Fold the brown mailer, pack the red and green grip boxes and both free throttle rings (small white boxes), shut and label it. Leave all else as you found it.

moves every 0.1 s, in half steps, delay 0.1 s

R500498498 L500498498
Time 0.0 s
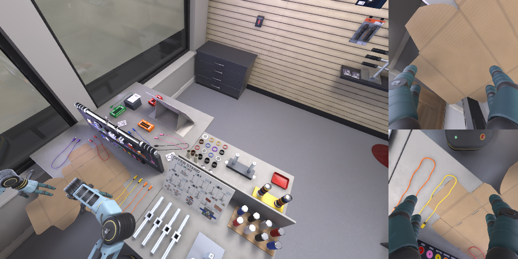C551 R372745312500600500400500491112t519434631i519566631m481566631r481434631e436676271 L278756327500600500600500509112t519566631i519434631m481434631r481566631e240710261

R500494498 L500494498
R500480498e498484502 L500480498e503482503
R500462498e498466502 L500462498e502466502
R500444498e498450502 L501444496e503450503
R501434496e498444502 L501434496e503442503
R500436498e498442502 L501436496e503442503
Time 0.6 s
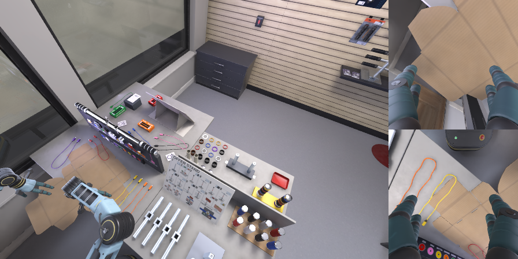C551 R372740312500600500400500491112t519434631i519566631m481566631r481434631e436672271 L278751327500600500600500509112t519566631i519434631m481434631r481566631e240706261

R500438498e498442502 L500438498e503442503
R500442498e498444502 L500442498e503442503
R500446498e498446502 L500446498e503446503
R500458498e499452504 L500458498e502452502
Re499468506 Le502468502
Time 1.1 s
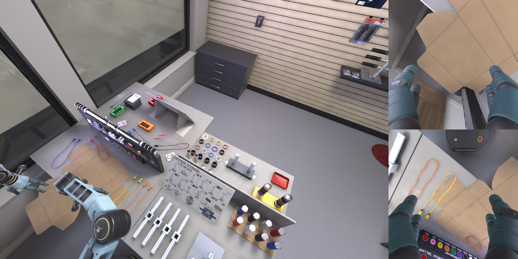C551 R372727312500600500400500491112t519434631i519566631m481566631r481434631e436660270 L278738327500600500600500509112t519566631i519434631m481434631r481566631e240694261

hold
hold
hold
hold
hold
R501498496 B501503497
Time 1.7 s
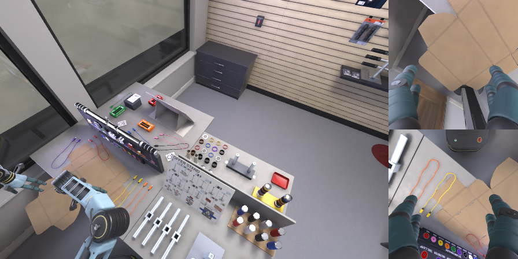C551 R372724312500600500400500491112t519434631i519566631m481566631r481434631e436656271 L278736327500600500600500509112t519566631i519434631m481434631r481566631e240690261

B504509491
B508518483
B512527476
B516535468
B519541461
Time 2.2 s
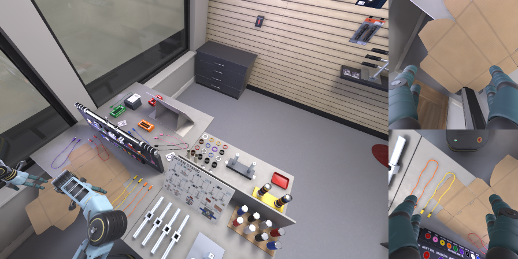C551 R371724313500600500400500496112t519434631i519566631m481566631r481434631e432656269 L277735332500600500600500505112t519566631i519434631m481434631r481566631e236690268

B523547455
B525553450
B527557446
B529560443
B531562441
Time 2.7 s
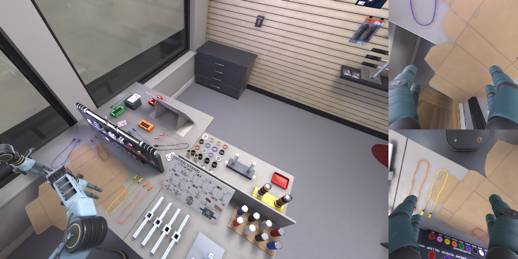C551 R364724318500600500401500513112t519434631i519566631m481566631r481434631e416656264 L274735353500600500599500487112t519566631i519434631m481434631r481566631e223690297

B531563440
B531563441
B530561442
B528558444
B526555448
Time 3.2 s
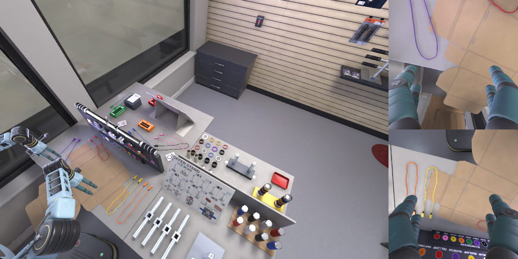C551 R356724327500600500406500534112t519434631i519566631m481566631r481434631e395656263 L276736381500600500594500466112t519566631i519434631m481434631r481566631e214690337

L503496495 B524550453
B521544458
B518538464
B514531471
B510523479
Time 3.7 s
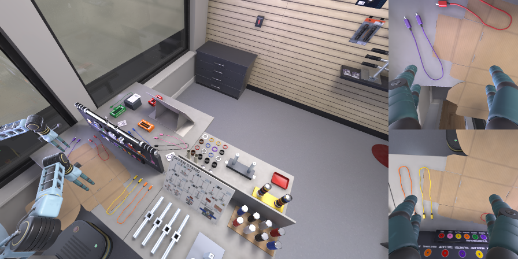C551 R351724335500600500413500550112t519434631i519566631m481566631r481434631e379656264 L282736401500600500587500450112t519566631i519434631m481434631r481566631e214690368

B506514487
B503506494
hold
hold
hold
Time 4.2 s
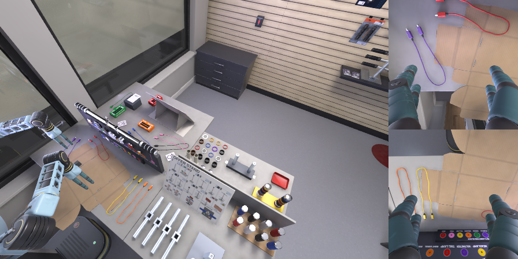C551 R350724337500600500416500554112t519434631i519566631m481566631r481434631e375656265 L284735406500600500584500446112t519566631i519434631m481434631r481566631e214690377

hold
hold
R496500499
R485502501503498507500
R466508507508494520500
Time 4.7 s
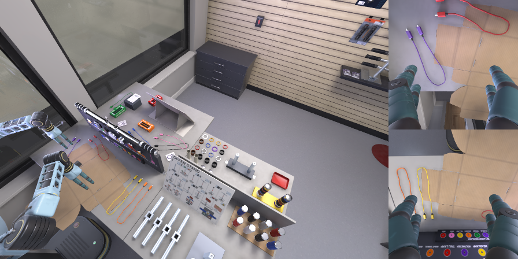C551 R350724337500600500416500554112t519434631i519566631m481566631r481434631e375656265 L285735406500600500584500446112t519566631i519434631m481434631r481566631e214690377

R437512517514490538500e510520500
R409510526521488554500e513524499
R383500539530488570500e517534497
R369484550542492582500e522546494
R365458565554500593500e527556489
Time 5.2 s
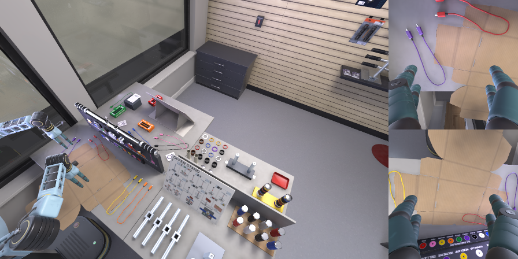C551 R337726341474596509416473547112t519434631i519566631m481566631r481434631e377660265 L285735406500600500584500446112t519566631i519434631m481434631r481566631e214690377

R382432581563516599500e528562483
R414410596569534599500e528570482
R461402606570554593500e527576477
R516412610565574579500e526582473
R572444603553594560500e523584470
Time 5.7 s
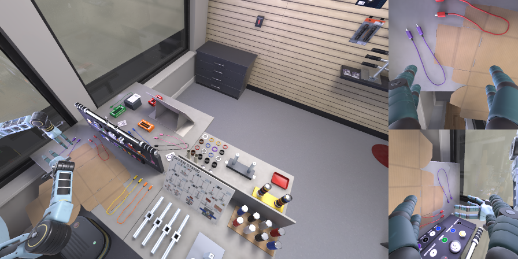C551 R314713359428551547458414529112t519434631i519566631m481566631r481434631e382671263 L285735406500600500584500446112t519566631i519434631m481434631r481566631e214690377

R621498583531608539500e519584467
R656558554502616519500e515580468
R681618516467618503500e511574468
R688656481434614500500e505570477
R674668449410602508500e501566486
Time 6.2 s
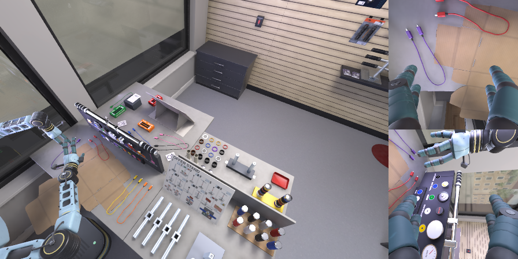C551 R337712376471522593502403523112t519434631i519566631m481566631r481434631e385686257 L285735406500600500584500446112t519566631i519434631m481434631r481566631e214690377

R645658423399584522500e497558495
R607642400395568533500e496550499
R570618382397554543500e493548503
R540590371402542549500e494542501
R520562369412532549500e493540496
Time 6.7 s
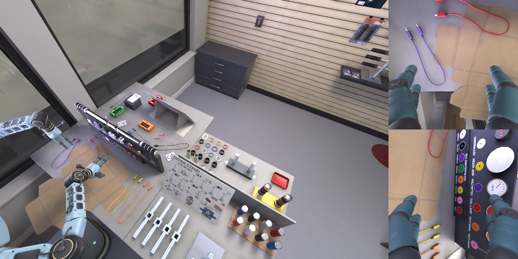C551 R366743362512575564539437567112t519434631i519566631m481566631r481434631e385697254 L285735406500600500584500446112t519566631i519434631m481434631r481566631e214690377

R510536377425524545500e495530495
R504518393439518538500e495526495
R502506413451512530500e497518497
R499500436465508521500e497516497
R500498461479504514500
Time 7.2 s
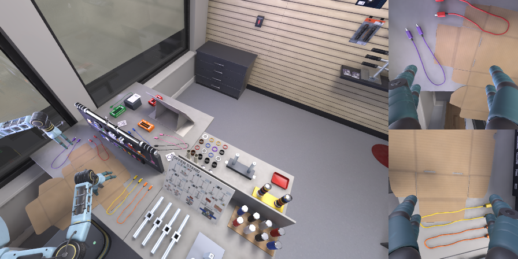C551 R369752338494598519563489577112t519434631i519566631m481566631r481434631e385703252 L285735406500600500584500446112t519566631i519434631m481434631r481566631e214690377

hold
hold
hold
hold
hold
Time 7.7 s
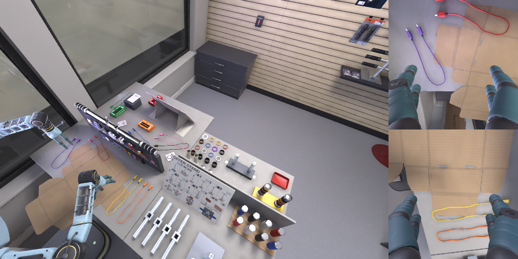C551 R369752333488599510565500576112t519434631i519566631m481566631r481434631e384704252 L285735406500600500584500446112t519566631i519434631m481434631r481566631e214690377

hold
R497498495
hold
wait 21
R498504498 L492512488500518498500t500489500i500511500m500511500r500489500
R498512498 L486526481501538496500t500488500i500512500m500512500r500488500
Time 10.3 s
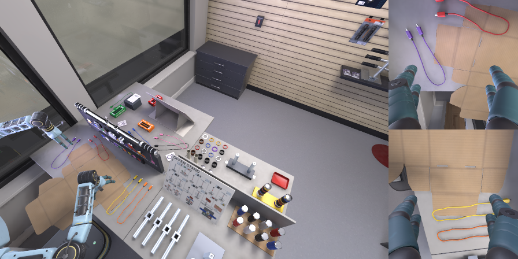C551 R369751333488599510565500576112t519434631i519566631m481566631r481434631e384704251 L285735406500600500584500446112t519566631i519434631m481434631r481566631e214690377

R498522498500502500500 L479536473501554494500t500489500i500511500m500511500r500489500
R500530498 L478540471502562492500t500489499i500510499m500510499r500490499
R500536500500504498500 L478542469502564492500t500489499i500511500m500511500r500489500
R500542498 L478542469502564492500t500489494i500511496m500511496r500489496
R500544498 L478542469502564492500t500486486i500512489m500512489r500488489
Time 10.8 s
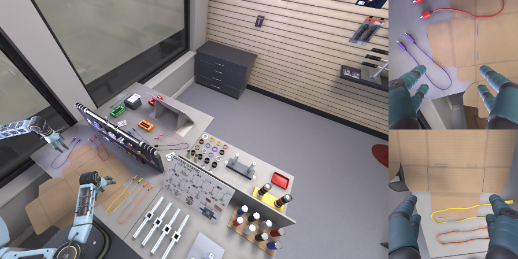C551 R369756333488599510566500575112t519434631i519566631m481566631r481434631e384706251 L281742402504600500562498421081t519548631i519450631m481450631r481550631e207693376

R500544498500502500500 L478544469501564494500t500494491i500514485m500514485r500486485
R498544498500502500500 L478544469501564494500t500495492i500505491m500505491r500495491
R498542498 L478544469501564494500t500496495i500505493m500505493r500495493e466512489
R500540498500502500500 L478542469502564492500t500497499i500502500m500502500r500498500e468510489
R500534498 L476542468502564492500t500491497i500513496m500513496r500487496e468506489
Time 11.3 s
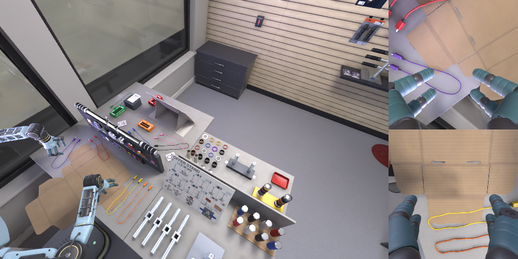C551 R369765333488599510567500574112t519434631i519566631m481566631r481434631e383709251 L278751396508600499521497402054t519535618i519465619m481465619r481535619e200697374

R498530498 L478542469500564492500t500497499i500505499m500505499r500495499
R498528498500502498500 L478544469499564494500t500493497i500511496m500511496r500489496
R498528498 L478546469501564494500t500503500i500496499m500496499r500504499
R500526498 L478550469502562492500
R500526498 L478556471501556494500
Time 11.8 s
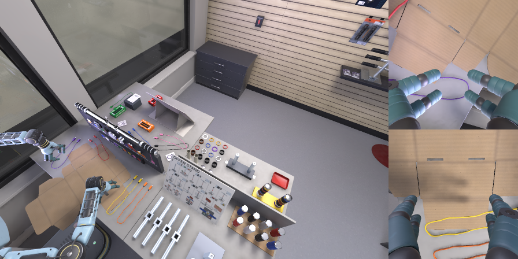C551 R369772333489599510568500574112t519434631i519566631m481566631r481434631e382711251 L273760390512599495477498403037t519528615i519475615m481475615r481525615e193699371

R498526498 L479562473501548494500t500502500
R498526498 L484566480501534496500i500498500m500498500r500502500
R498524498 L487568485500522498500
R500520500 L490564490
R500516500 L491558492
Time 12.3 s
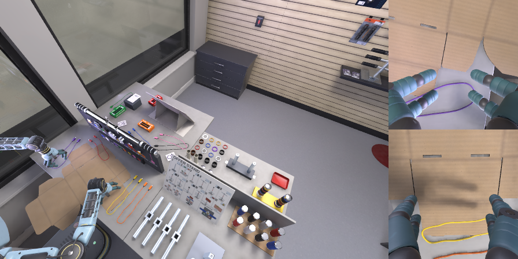C551 R369777333489599510568500574112t519434631i519566631m481566631r481434631e382713251 L270773385513599492448500415047t519532616i519468615m481468615r481532615e190702369

R498510500 L495540495
R498506498
hold
hold
hold
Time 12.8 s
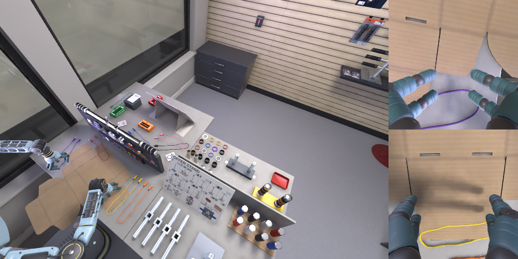C551 R369780333489599510568500574112t519434631i519566631m481566631r481434631e381714251 L269780384513599492446500416048t519532616i519468615m481468615r481532615e191705369

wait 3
L498498498
hold
hold
R506512501 L498516498
R514524503502498502500 L499534496500500498500
R526524495 L497544495
R536514483 L494542499
R545504473 L482528506
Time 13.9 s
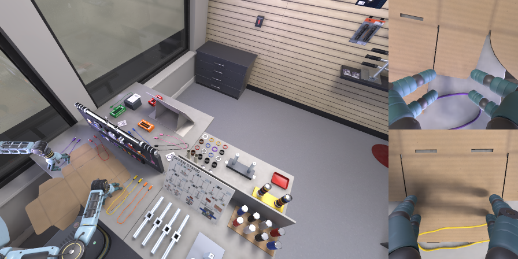C551 R371782333488599510567500574112t519434631i519566631m481566631r481434631e381715252 L269784384513599492446500416048t519532616i519468615m481468615r481532615e191706369

R548500467e507484477 L470514516e490492498
R548500467 L460504524
R548500467 L457502528
R543502470500494500500 L455502529
R539504471500486500500 L455502529r500501501
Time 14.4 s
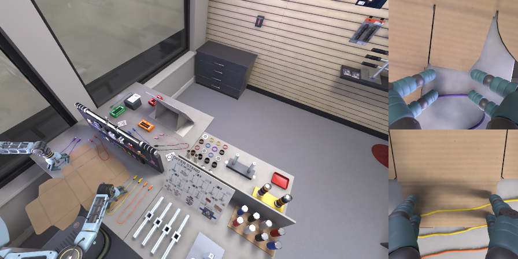C551 R381783327488599511567500574112t519434631i519566631m481566631r481434631e382712247 L264788387514599492446501416048t519532616i519468615m481468615r481531615e189705368

R536504473500478500500 L453502529
R530500476500472498500 L453502529r500502501
R513484486500474498500 L455502529
R492464498498476498500 L460500526m500499501
R470438516499464496500 L478486518500502500500r500502502
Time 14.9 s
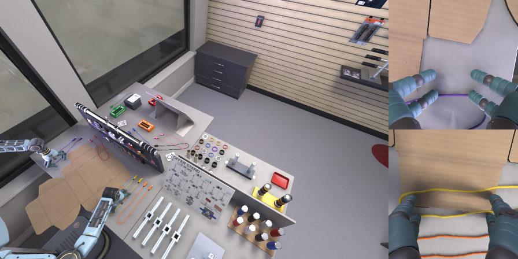C551 R388783322487599510556500583112t519434631i519566631m481566631r481434631e383711244 L255788393514599492446500416048t519532616i519468615m481468615r481531615e184704366

R451420528501448494500 L505466507500508500500
R431416545502430492500 L536444504500526500500r500501501
R416426558502418492500 L565428502502544500500r500499500
R405454574502416490500e489502592 L589424505508564502500m500501499r500499499
R396480584502418490500e479506606 L607430508514576501500
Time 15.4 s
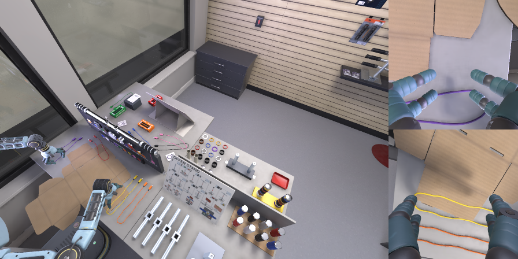C551 R378769329488599505522497597112t519434631i519566631m481566631r481434631e383708249 L257781395513599491437501422048t519532616i519468615m481467616r481533617e186702367

R393500592502420490500 L615448508522582501500
R390508593502422490500 L621466507531584500500e599498533
R388512593502424490500 L621484507539582500500
R388512593502424490500 L621494507543582499500
R388514593502426490500 L621500507546580497500
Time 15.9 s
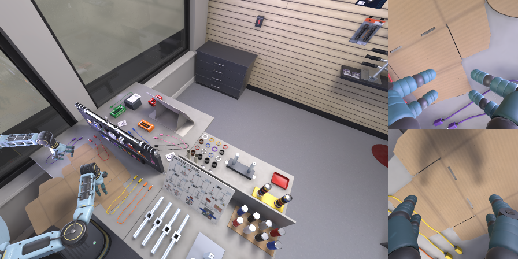C551 R357768347493600500466497594112t519434631i519566631m481566631r481434631e377711272 L280771398508600500406508468048t519532616i519468615m481468615r481532616e203702374

R393518588502428490500 L621500507546580497500
R416536570504444493500 L621502507546580497500
R443550545503462495500 L621502507546582497500
R471546522502480498500 L621504507546582497500e579500494
L621508509544578497500
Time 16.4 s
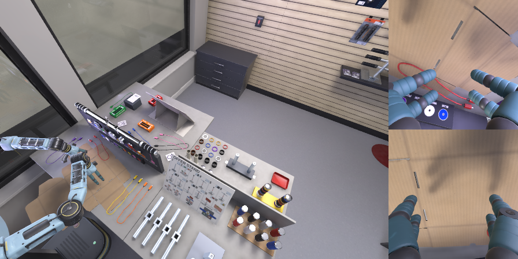C551 R338774363499600499429500570112t519434631i519566631m481566631r481434631e363712291 L304772400516596524404510526048t519532616i519468615m481468615r481532616e221704375

L604520510536562495500
L586536510525544497500
L563548509515526497500
R498500498 L547552508
L528538504
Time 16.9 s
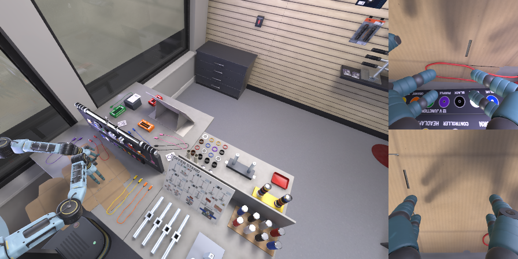C551 R337778365499600500426500567112t519434631i519566631m481566631r481434631e361713292 L325776403529589535423500564048t519532616i519468615m481468615r481532616e236706372

L512522501
L502508500
hold
hold
hold
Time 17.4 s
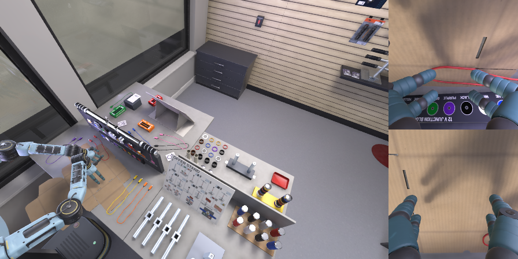C551 R337778365499600500426500568112t519434631i519566631m481566631r481434631e361714292 L328781404531588535424500565048t519532616i519468615m481468615r481532616e240708370

R498520498 L500512500
R498538498500500498500 L500522500502498500500
R498546498 L500526500
R500540498 L498522498
R500524498e493504503
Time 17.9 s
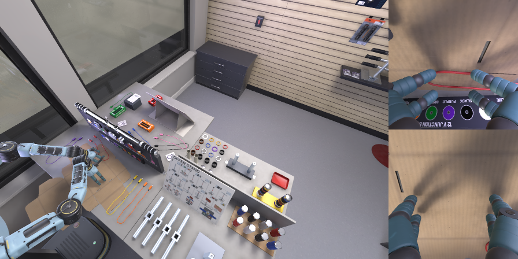C551 R337783365500600500426500568112t519434631i519566631m481566631r481434631e359715292 L329785404531588536424500565048t519532616i519468615m481468615r481532616e241710369

Re497498503
R500508498
hold
hold
hold
L500502500
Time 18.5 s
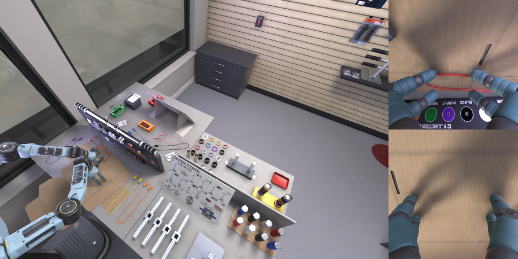C551 R337785365500600500426500568112t519434631i519566631m481566631r481433631e359715293 L329785404530588536424500565047t519532616i519468615m481468615r481532616e241711369

R499508496 L501502504
R492508490500496500500 L506500511500496500500i500499501
R486510481500492500500 L510500519500492500500t500501500
R479510473500488500500t500501500r500501500 L512500521500490500500
R476510468500486500500m500499501r500502501 L512500521500490498500
R474510468500486500500t501502501i500498501m500498501 L512500521500492498500
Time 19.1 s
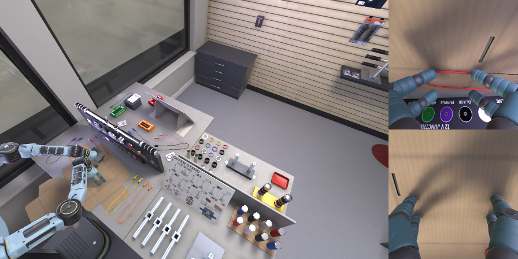C551 R336785363501600501424500565112t518433631i519568630m481567631r481433630e360716291 L330785407529588537422500562048t519532615i519468616m481468615r481532616e244711368

R474510468498486502500i500497501 L512500521500492498500
R474510468498486502500m500497501r500503501 L512500521500492500500
R474510468498486502500i500496501m500497501 L512502521502492500500
R474510468500486500500t502503502i500496502m500497501r500504502 L511500523502492500500
R478510471500486500500t502504502m500497501 L510500521502492500500
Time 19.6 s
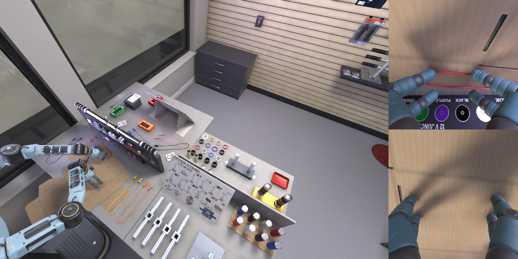C551 R331785358501600501418500558112t518432630i519567630m481567631r481433630e362717289 L332785411527588538418500558048t519532615i519468616m481468615r481532616e249711365

R483510476i500496502m500497501r500504502 L507502514
R489510485498494502500m500497501
Rt501504501r500505502
Rt501504501
Rt501504501i500495502
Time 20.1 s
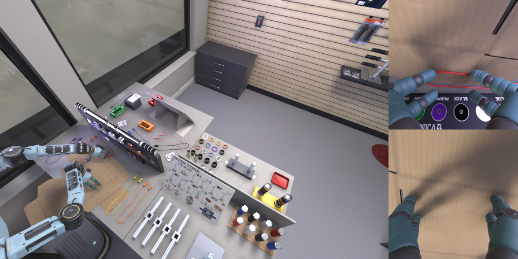C551 R328785355501600501415500552112t519433631i519567631m481566631r481433631e363717288 L334785414526588539416500555048t519532616i519468615m481468615r481532616e253712362

Rt501504501
Rr500505501 L498500500
R497512493 L498496500
Rt500504502i500495502
Rm500498501r500505502 L498496500
R492512488500496500500
R487512475500488500500i500494502r500506502
R479512463500482500500 Li500501499
